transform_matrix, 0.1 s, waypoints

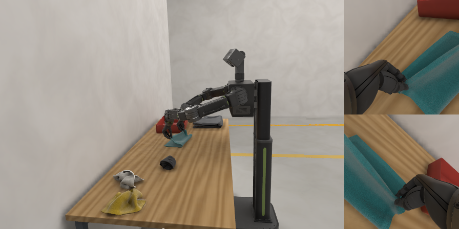R 510 -185 62, -34 5 -94, 93 -13 -34, 0, tips 13 31 105, 19 44 106, 3 42 105, -11 39 102, -24 40 92. L 570 39 80, -36 -5 -93, -90 27 34, 0, tips 13 -33 106, 19 -45 106, 4 -43 107, -10 -39 102, -23 -40 92. Base. Camera 162 1840 676, 20 -95 -22, -98 -20 -6
right matrix: 0.139 0.931 -0.339 0.510 0.990 -0.129 0.053 -0.185 0.006 -0.343 -0.939 0.062; gripper: 0.000; thumb: 0.013 0.031 0.105; index: 0.019 0.044 0.106; middle: 0.003 0.042 0.105; ring: -0.011 0.039 0.102; little: -0.024 0.040 0.092
left matrix: -0.239 -0.901 -0.361 0.570 -0.961 0.274 -0.047 0.039 0.141 0.336 -0.931 0.080; gripper: 0.000; thumb: 0.013 -0.033 0.106; index: 0.019 -0.045 0.106; middle: 0.004 -0.043 0.107; ring: -0.010 -0.039 0.102; little: -0.023 -0.040 0.092
base: 0.000 0.000 0.000

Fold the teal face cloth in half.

right matrix: 0.140 0.906 -0.399 0.524 0.990 -0.126 0.062 -0.190 0.006 -0.404 -0.915 0.049; thumb: 0.015 0.048 0.098; index: 0.017 0.034 0.102; middle: 0.003 0.038 0.103
left matrix: -0.241 -0.876 -0.417 0.589 -0.961 0.277 -0.026 0.037 0.138 0.394 -0.909 0.063; thumb: 0.015 -0.053 0.098; index: 0.017 -0.034 0.102; middle: 0.004 -0.036 0.104
